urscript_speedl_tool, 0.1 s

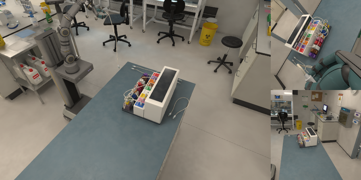R -266 570 1455, 92 29 25, 2 62 -79, 9, tips 13 28 104, 19 50 105, 5 49 105. Base. Camera 1977, -1 72 69, 100 1 0

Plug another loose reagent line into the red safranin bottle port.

speedl(in_tool([0.000, 0.000, 0.000, 0.00, 0.00, 0.00]), a=5)
rq_move(255)
set_thumb([0.000, 0.000, 0.000])
set_index([0.000, 0.000, 0.000])
set_middle([0.000, 0.000, 0.000])
set_base([0.000, 0.000, 0.00])
